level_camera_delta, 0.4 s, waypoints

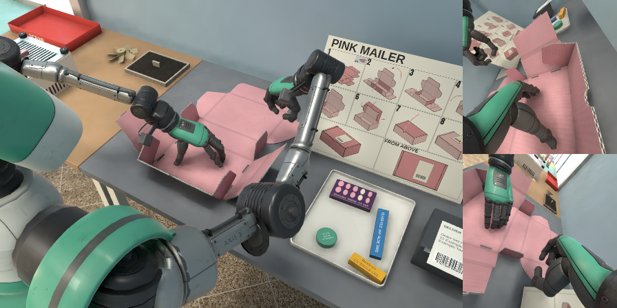R 96 667 770, 3 100 4, -68 -1 73, 6, tips 18 31 107, 18 61 108, 6 43 74, -10 40 66, -21 39 60. L -125 768 713, 3 100 0, -100 3 7, 96, tips 15 12 122, 21 -106 124, 4 -106 125, -13 -107 122, -28 -104 102. Base. Camera 783, -4 72 69, 100 5 0

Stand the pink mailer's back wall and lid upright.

R499523509500499499498t500502500i500501500m499500500r500500500 L499508500500500503500t500503499i501499499m500499501r500500500l500500500 B500500500
